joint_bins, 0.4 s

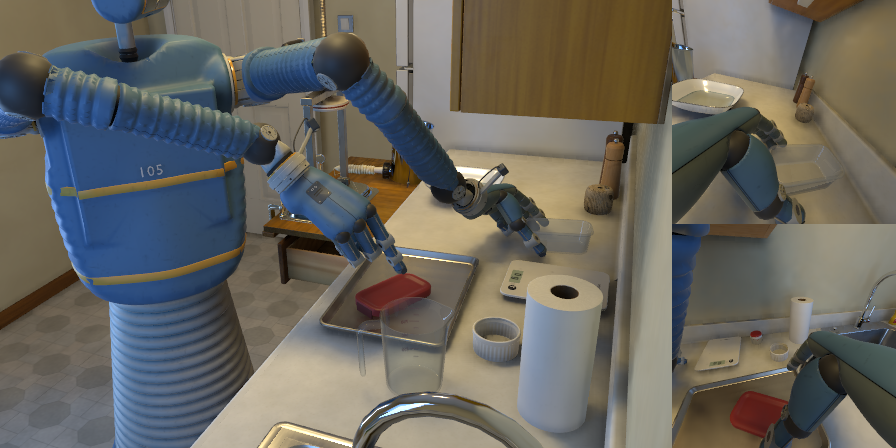R joints 108 -8 69 93 60 42 -62, 547 385 1061, -15 46 -88, 96 28 -2, 99, tips 26 -10 198, 26 159 200, 11 70 120, -18 64 106. L joints 107 7 -43 107 75 17 66, 437 895 939, 41 58 -71, 81 -59 -1, 124, tips 26 -2 198, 41 -147 200, 11 -158 198, -19 -65 105. Torso joints 339. Camera 1627 -82 1653, -86 31 -41, 36 93 -5

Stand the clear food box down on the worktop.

128 128 128 129 128 128 128 164 128 128 128 128 128 128 128 128 128 128 128 128 143 125 132 147 110 138 141 202 128 128 128 128 128 128 128 135 129 128 128 128 128
